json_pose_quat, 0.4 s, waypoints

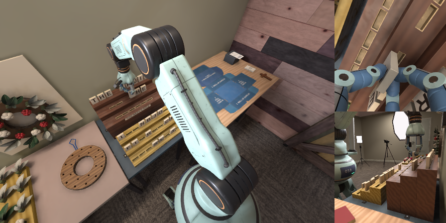R 602 -18 238, 0 0 -100, 100 0 0, 5, tips 0 -14 146, 6 7 144, -5 7 144. Base. Camera 29 164 790, 46 -37 -80, -63 -78 0
{"arm": {"position": [0.602, -0.018, 0.238], "rotation": [0.002, 0.706, 0.709, 0.001], "gripper": 0.005, "thumb": [0.000, -0.014, 0.146], "index": [0.006, 0.007, 0.144], "middle": [-0.005, 0.007, 0.144]}, "base": [0.000, 0.000, 0.000]}

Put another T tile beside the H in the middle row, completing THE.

{"arm": {"position": [0.620, -0.020, 0.229], "rotation": [0.005, 0.705, 0.709, 0.004], "gripper": 0.022, "thumb": [0.000, 0.016, 0.125], "index": [-0.012, -0.015, 0.125], "middle": [0.012, -0.017, 0.126]}}
